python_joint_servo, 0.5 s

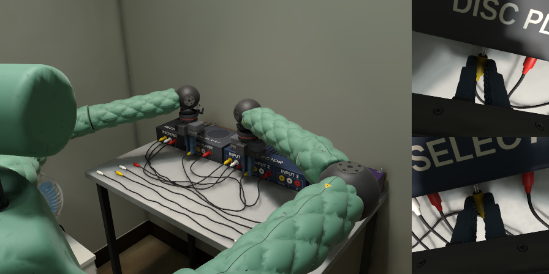R joints 91 0 -90 71 -89 90 -117, 816 264 817, 0 0 -100, 15 -99 0, 11. L joints 76 66 -70 96 85 -97 37, 778 525 820, 0 0 -100, 15 -99 0, 11. Torso joints 475. Base. Camera 17 -521 1431, 57 72 -40, 77 -64 -5
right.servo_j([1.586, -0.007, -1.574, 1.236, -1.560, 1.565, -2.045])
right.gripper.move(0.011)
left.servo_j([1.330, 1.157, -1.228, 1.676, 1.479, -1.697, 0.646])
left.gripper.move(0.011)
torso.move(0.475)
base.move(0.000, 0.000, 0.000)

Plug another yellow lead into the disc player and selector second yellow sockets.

right.servo_j([1.587, -0.014, -1.573, 1.210, -1.559, 1.567, -2.063])
right.gripper.move(0.000)
left.servo_j([1.342, 1.144, -1.239, 1.652, 1.478, -1.696, 0.636])
left.gripper.move(0.000)
